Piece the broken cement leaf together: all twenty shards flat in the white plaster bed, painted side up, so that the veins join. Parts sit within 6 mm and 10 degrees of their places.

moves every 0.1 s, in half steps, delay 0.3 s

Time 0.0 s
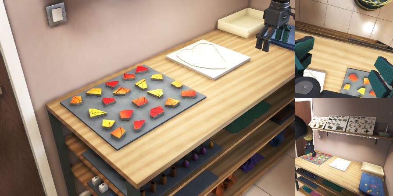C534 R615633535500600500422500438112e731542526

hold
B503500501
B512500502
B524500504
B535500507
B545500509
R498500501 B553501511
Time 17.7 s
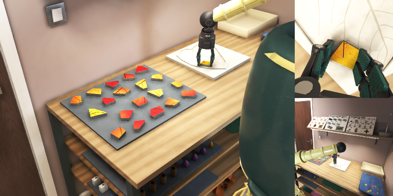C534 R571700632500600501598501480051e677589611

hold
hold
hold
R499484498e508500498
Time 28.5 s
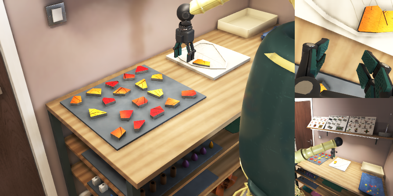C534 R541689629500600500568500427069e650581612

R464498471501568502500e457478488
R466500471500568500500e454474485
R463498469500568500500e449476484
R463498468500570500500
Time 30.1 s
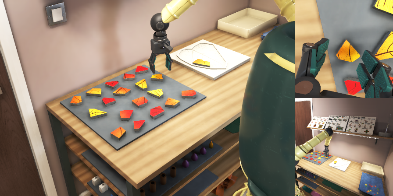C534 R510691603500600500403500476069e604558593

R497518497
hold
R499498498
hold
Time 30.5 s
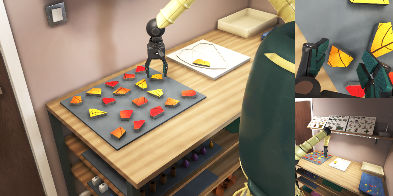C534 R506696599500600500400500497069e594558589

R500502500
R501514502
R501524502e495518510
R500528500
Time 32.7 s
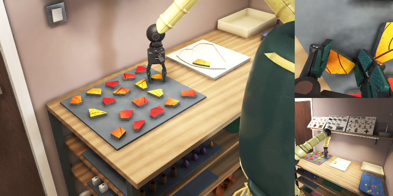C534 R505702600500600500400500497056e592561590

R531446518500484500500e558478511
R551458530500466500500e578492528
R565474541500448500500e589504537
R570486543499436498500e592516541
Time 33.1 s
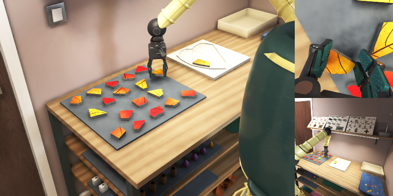C534 R508695601500600500400500493056e596558590

R572492543499432498500e594522540
R572494543500430500500e593526536
R572496545500430500500e592528532
R572498545500430500500e590530529
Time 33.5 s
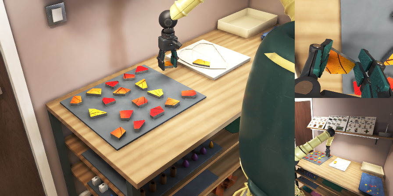C534 R522690610500600500411500454056e615558597

R570500545502430499500e589532525
R570500543502430499500e586534520
R572500543499430498500e586534515
R572500543499430498500e585534511
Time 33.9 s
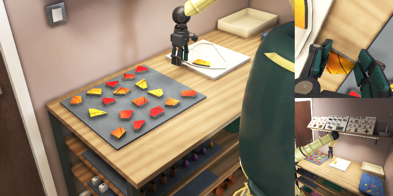C534 R538689620499600499447499415056e635564604

R572500543500430500500e585536510
R570500543502430499500e583536506
R570500545502430499500
R570502545500430500500
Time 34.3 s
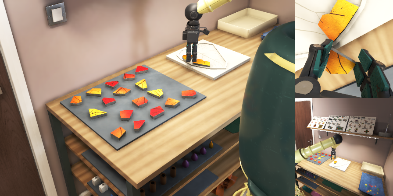C534 R554689630499600499497499400056e655572608

R570504543500432500500
R569508540500440500500e566538496
R561512536499450498500e556538497
R541518525501468497500
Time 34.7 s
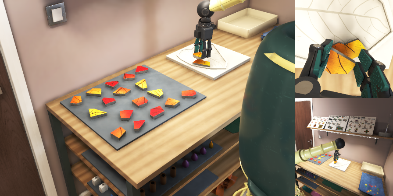C534 R569690640499600499548500412056e672580608

R521520514502484499500
R508512504
hold
R499498498
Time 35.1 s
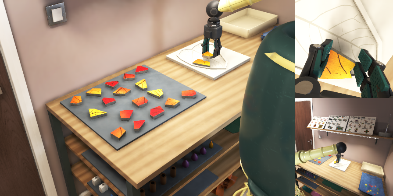C534 R581693647499600499573499431056e684587608

hold
hold
hold
hold
R497496497
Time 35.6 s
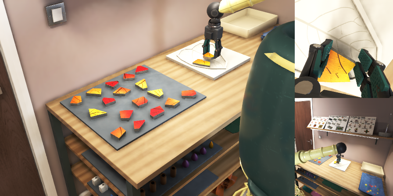C534 R581694647499600499574500432056e685588608

hold
hold
hold
R500504500
R500510500498498501500
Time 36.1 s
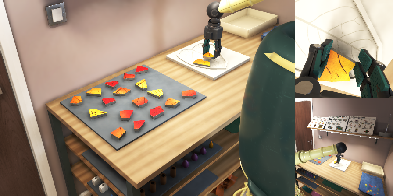C534 R581694647499600499574500432056e685588608

R497510499
R499506498
R499506498
R499510498
R497510497
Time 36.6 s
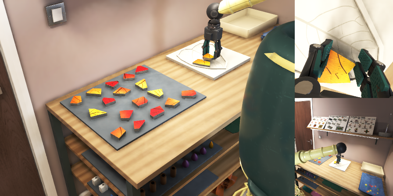C534 R581696647499600498574499433056e684588608

R497510497
R497510497
R499512498
R499508498
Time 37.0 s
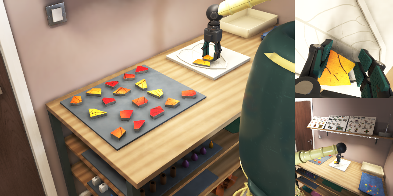C534 R581698647499600498574499433056e683589609

R499504498500500500510
R499502498500500500508
hold
hold
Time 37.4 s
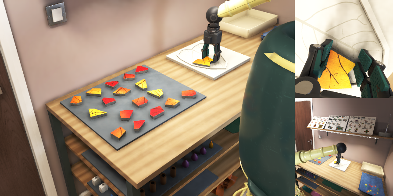C534 R581700646499600498574499433056e682589609

hold
hold
R497484499
R494466495500498500500
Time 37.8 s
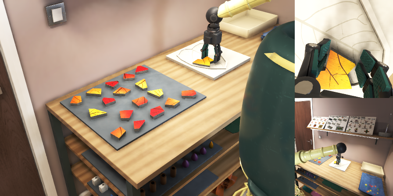C534 R581700646499600498574499433064e682589609

R481456479500488500500e499486496
R462456459499476498506e483482499
R439466439501464497500e461478504
R423476425502454499500
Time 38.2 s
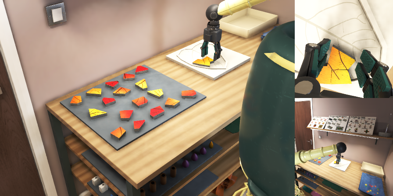C534 R580697646499600498575500433064e683588609

R416488417500450500500
R415494413498448501500e425478508
R414498411498448501500e423486509
R415498413501450502500e418488506
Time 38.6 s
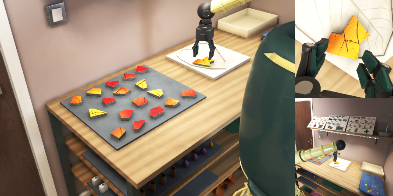C534 R566689632500600499591499459070e675583609

R415500413501450502500e415488503
R415500413498448501500e413490502
R413498414498448501500e408492499
R415500413501450502500e406496495
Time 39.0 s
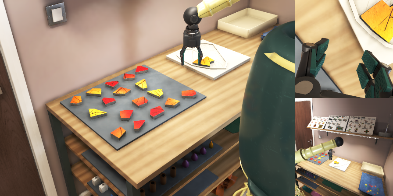C534 R547689613501600500600499496070e658579611

R415500413501450502500e408498493
R415502413498448501500e405502490
R415504415498448501500e404506488
R421510420499450503500e410512486
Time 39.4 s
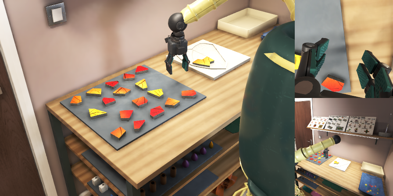C534 R529689594501600500594499534070e637577610

R431516433499456503500e421514487
R449524449501464502500e436520490
R468528470501478502500
R485528486499490503500
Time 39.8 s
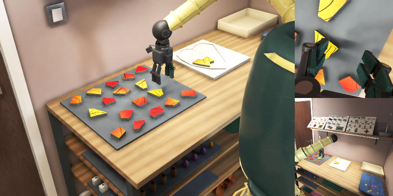C534 R511691576501600500574500567070e616578607

R496516495
hold
R500498500500500500500
hold
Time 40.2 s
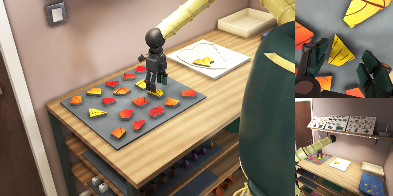C534 R505697570500600499564500577070e605581606

R500502500
R500514500
R502524499
R502526499
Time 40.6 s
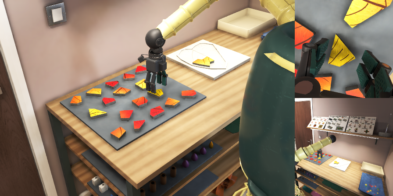C534 R505697570500600499564500577070e605582606

R501520497
R499512498
hold
R500500500
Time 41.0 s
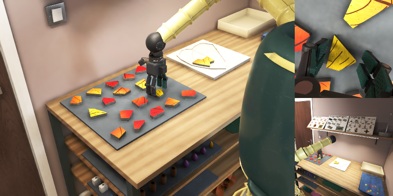C534 R505701571500600499564500577070e604583606

R502498499500500500479
hold
hold
hold
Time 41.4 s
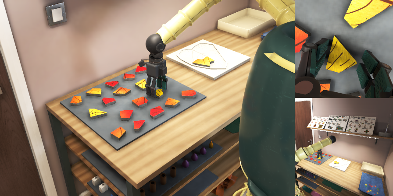C534 R505702570500600499564500577070e603584606

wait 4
R500502500
hold
hold
R500486500
R501468502e515490502
R511452507500508500500
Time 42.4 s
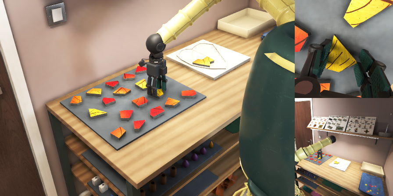C534 R506702570500600499564500577057e603584606

R522450516500518500500
R533458525500536500500
R545472532500554500500e554476504
R551482537500564500500e558480505
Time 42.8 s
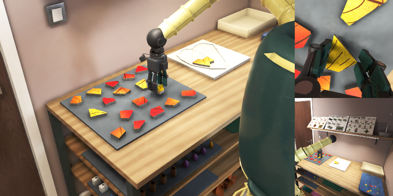C534 R507695572500600499567500574057e607581606

R552488539500568500500e556480504
R551492537499570498500e551480501
R551494537499572498500e550480499
R552496539499572498500e550482499
